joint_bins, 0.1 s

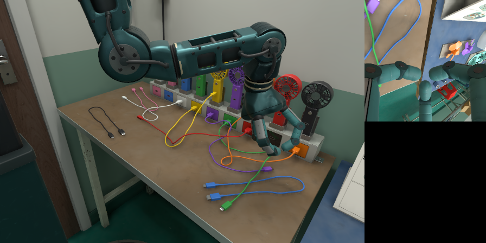R joints 41 7 94 6 -96 71, 337 -307 122, -12 -59 -80, -36 -72 59, 14, tips 0 -16 136, 13 8 136, -13 8 136. Torso joints 831. Base. Camera -111 -419 439, 64 58 -50, 68 -73 1

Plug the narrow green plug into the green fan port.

131 129 125 129 131 146 24 128 128 128 128 128 128 128 128 128 128 128 128 128
